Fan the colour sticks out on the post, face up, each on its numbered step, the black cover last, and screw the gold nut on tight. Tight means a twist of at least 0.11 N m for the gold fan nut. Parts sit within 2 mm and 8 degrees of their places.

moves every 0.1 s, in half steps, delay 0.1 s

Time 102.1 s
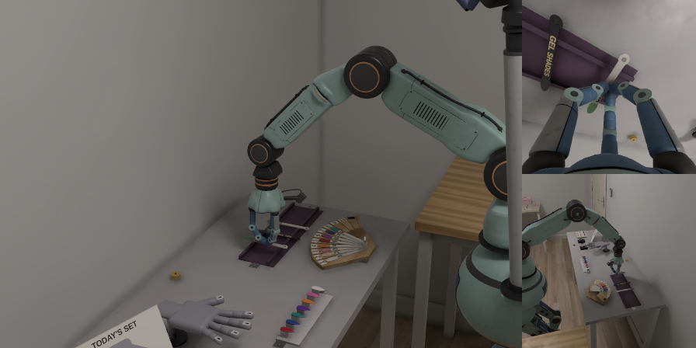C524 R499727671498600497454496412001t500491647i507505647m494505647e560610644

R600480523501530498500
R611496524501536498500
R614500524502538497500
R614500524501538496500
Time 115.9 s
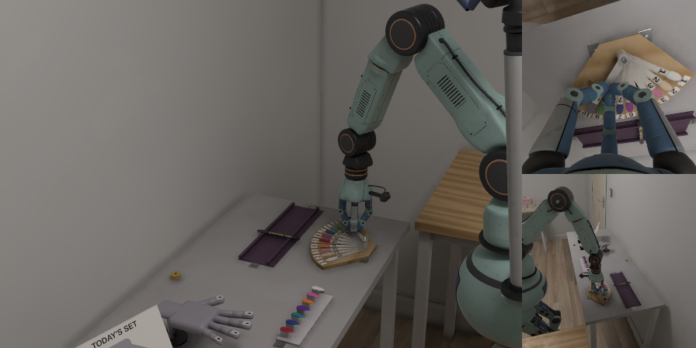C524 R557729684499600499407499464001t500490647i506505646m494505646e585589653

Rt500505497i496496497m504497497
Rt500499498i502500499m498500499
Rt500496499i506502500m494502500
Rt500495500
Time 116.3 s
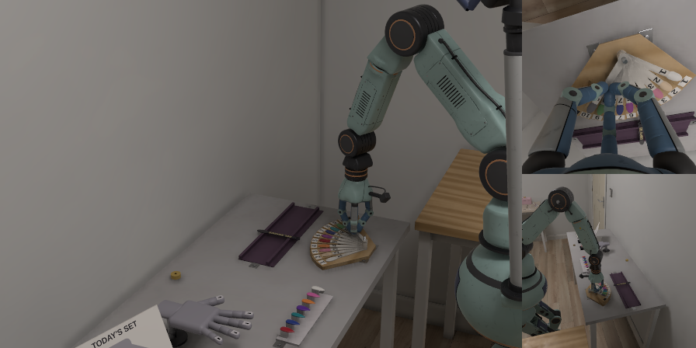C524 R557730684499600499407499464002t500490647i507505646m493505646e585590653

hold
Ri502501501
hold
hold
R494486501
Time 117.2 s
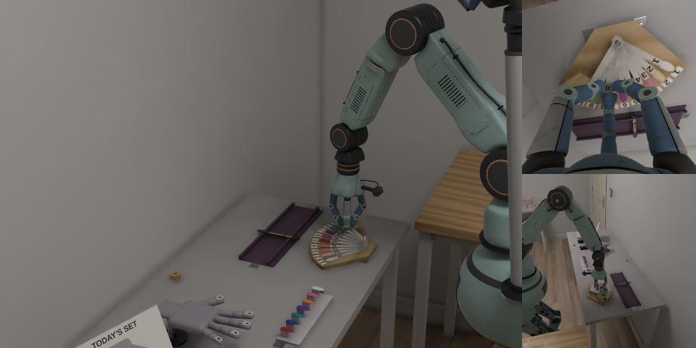C524 R550725685499600499409499458013t500485647i512507647m488507646e584589652

R407500516499456502500
R411500514498454503500
R415500515499454504500
R415502515499456504500
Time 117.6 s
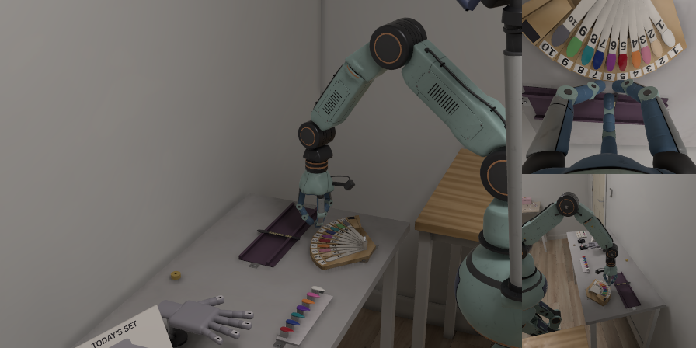C524 R529725689499600497428497430013t500485647i512507647m488507646e576597653

R415506515498458503500
R422520512499464502500
R436530510500472503500
R458530507500486503500
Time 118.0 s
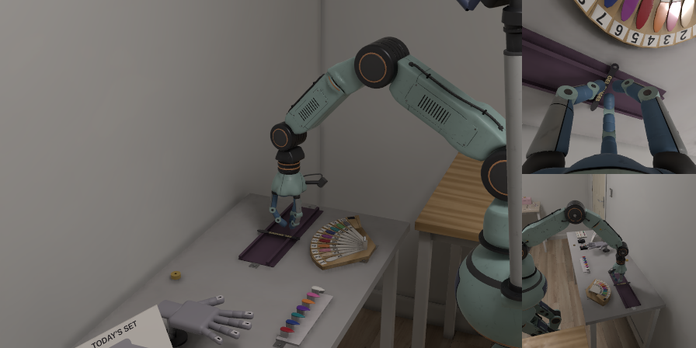C524 R512728691499600496452496413013t500485647i512507647m488507646e567608654

R478524504
R493512502
R499504502502500501500
hold
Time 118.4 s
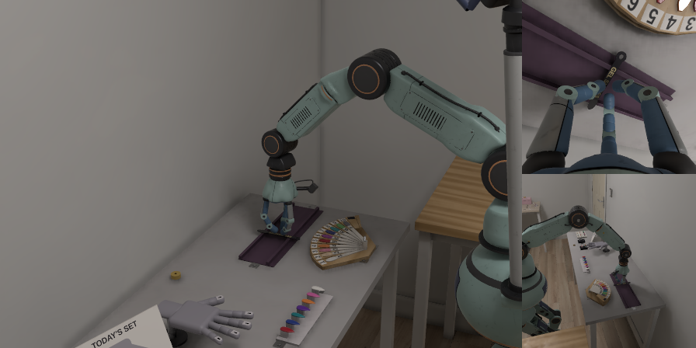C524 R507732692498600496455496411013t500485647i512507647m488507646e564615655

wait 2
R500502500
R500504500500498500500
R500506500
R498508499
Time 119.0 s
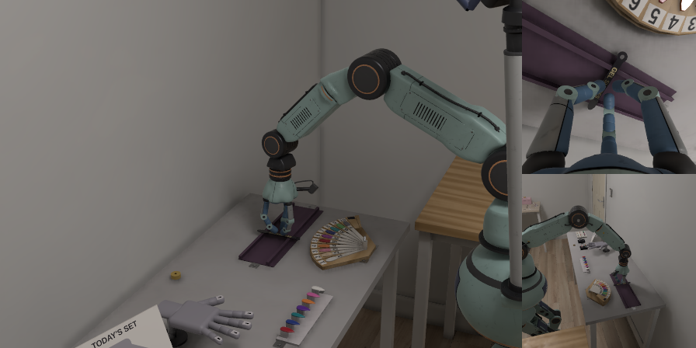C524 R507733692498600497456496411013t500485647i512507647m488507646e564615655

R498508499
R500506500500498500500
R500504500
R500504500
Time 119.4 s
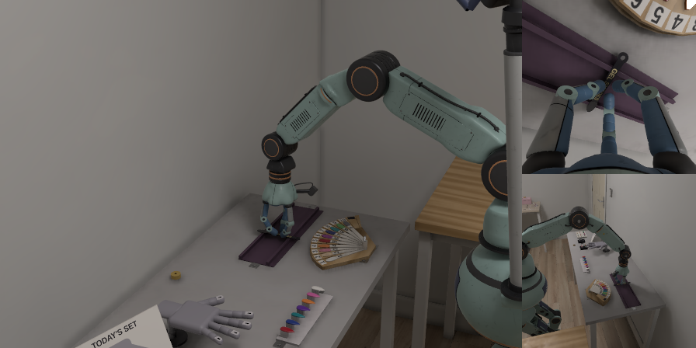C524 R507734692498600497456496410013t500485647i512507647m488507646e563616656

R500504500
R500504500
R500504500
R500504500
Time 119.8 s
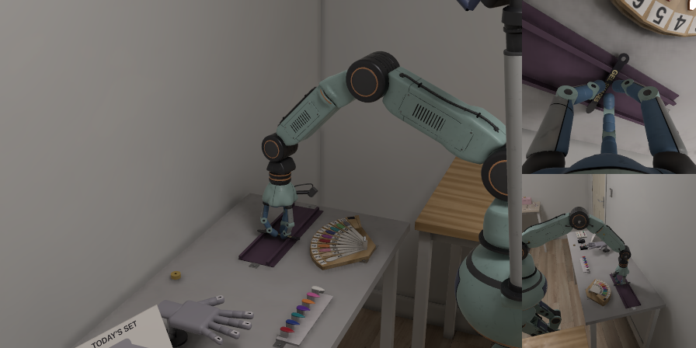C524 R507735692498600497457496410013t500485647i512507647m488507646e563617656

R500500500
hold
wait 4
Rt500504500i497498500m502499500
Rt500505500i495497500m504498500
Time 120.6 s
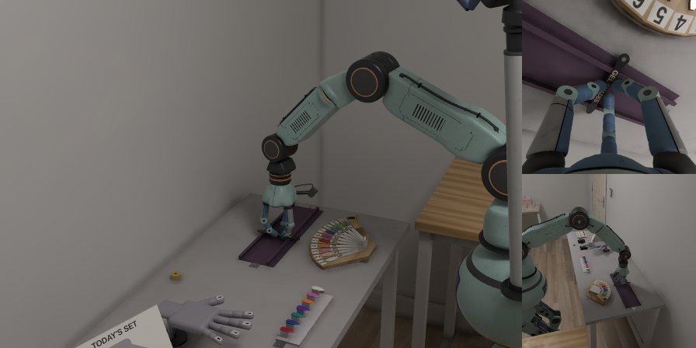C524 R507736692498600497457496410013t500485647i512507647m488507646e563617656

Rt500505500
Rt500505500i495497499m504498500
Rt500506500i494496499m499500500
Rt500507499
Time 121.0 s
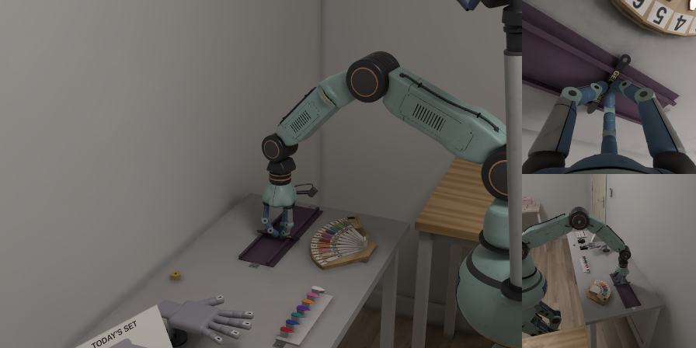C524 R507735692498600497457496410006t500489647i509506648m491506647e563617656

Rt500503498i496496497m504497498
Rt500505496i492493494m509494496
Rt500506496i492493493m510493495
hold
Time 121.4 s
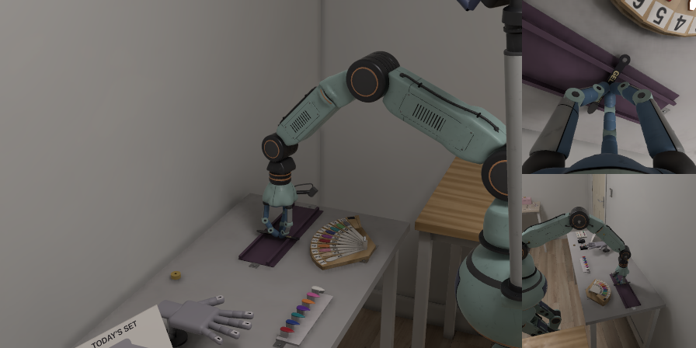C524 R507735692498600497457496410002t500492647i506506647m493506646e563616656

hold
R500488500
R503472500500502500500
R514448498500512500500m506495496
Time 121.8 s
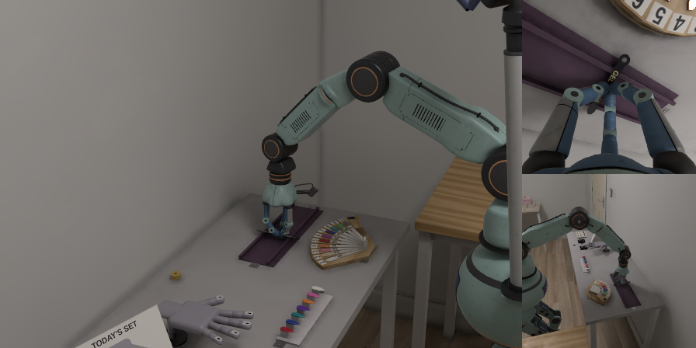C524 R507734692498600497457496410000t500491647i506505646m494505646e563616656

R531436495498522499500
R555450493500534497500
R574478490501542498500
R580494489501546498500
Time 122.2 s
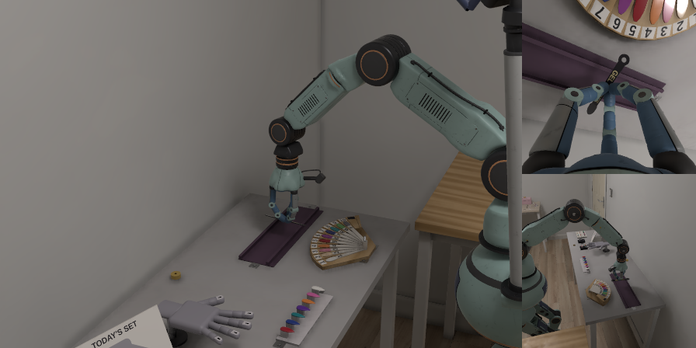C524 R512724691498600497447496416000t500491647i506504646m494505646e569605653

R577500489500548497500
R573500489501548496500
R571500490502546497500
R574500490501546498500
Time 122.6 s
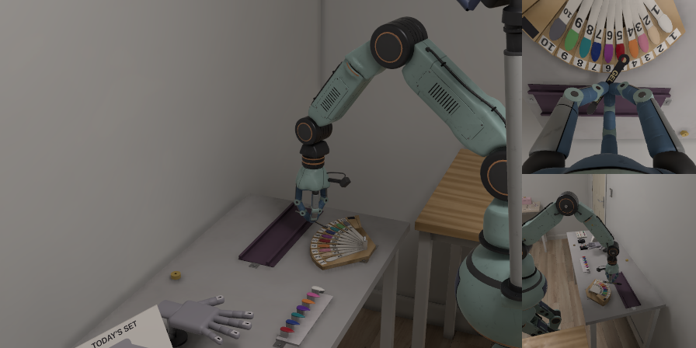C524 R531723689498600498418498443000t500491647i506504646m494505646e577595652

R577500489500544497500
R578500488500540497500
R575500488500534497500
R566502491501522498500
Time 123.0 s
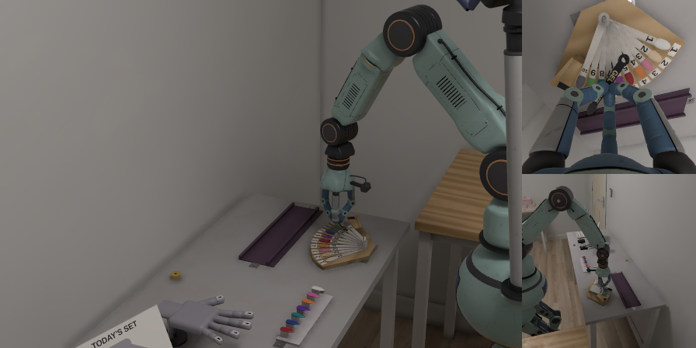C524 R545723687499600499405498470000t500491647i506504646m494505646e584589651

R552506493501510498500
R534510495
R517512497
R506508499
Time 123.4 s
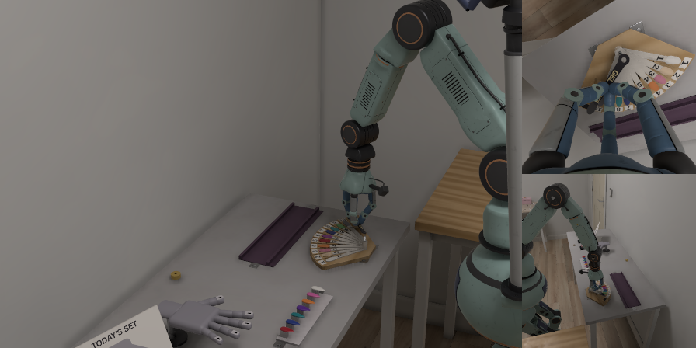C524 R559724685499600500401499483000t500491647i506504646m494505646e588586651

hold
hold
hold
hold
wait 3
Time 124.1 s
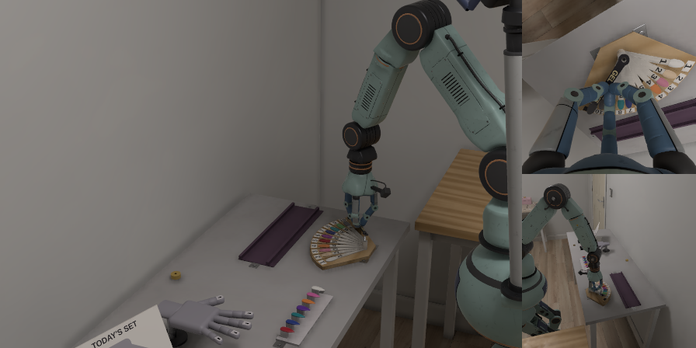C524 R560725685499600500401499483000t500491647i506504646m494505646e588586652

R498502499
R498504499
R500508500
R500510500
R500510500
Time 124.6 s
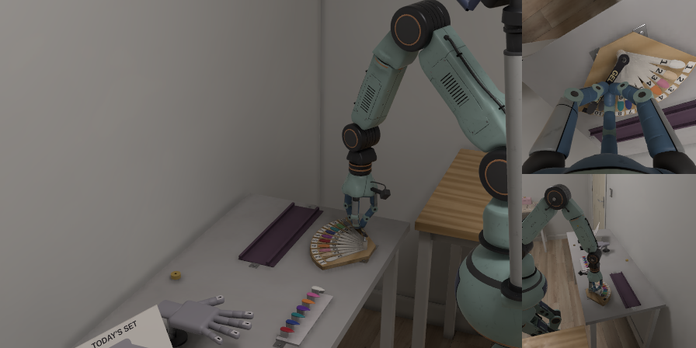C524 R560726684500600500401500483000t500491647i506504646m494505646e587587652

hold
R500502500
hold
hold
hold
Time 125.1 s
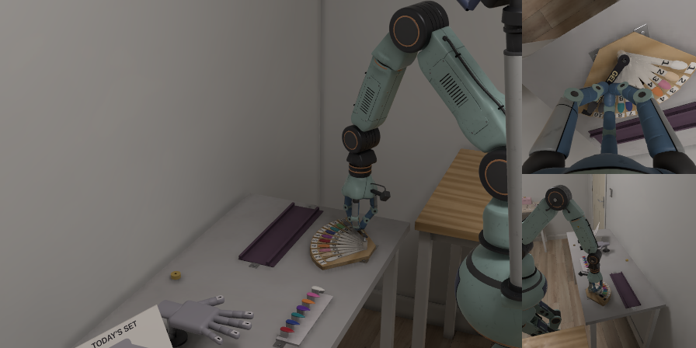C524 R560727684499600500401499483000t500491647i506504646m494505646e587588653

R497500500
R496502502
R497504500
R500504500
R500504500
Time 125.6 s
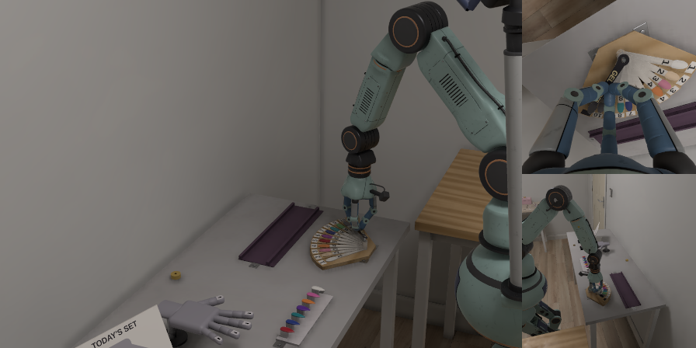C524 R559727685500600500401500483000t500491647i506504646m494505646e586588653

hold
hold
hold
hold
hold
